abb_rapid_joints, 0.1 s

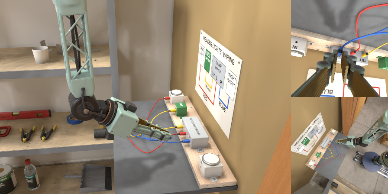R joints -15 51 129 1 -56 1, 863 220 102, 80 20 -56, -23 97 1, 10. Torso joints 221. Camera 694 -598 689, 11 88 -46, 99 -12 0
MoveAbsJ [-15.1,51.1,128.6,1.1,-55.8,0.8], vmax, fine, tool0;
g_MoveTo 10.5;
Set_torso [220.9];

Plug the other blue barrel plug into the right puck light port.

MoveAbsJ [-12.8,51.1,129.4,5.6,-56.4,0.3], vmax, fine, tool0;
g_MoveTo 0.0;
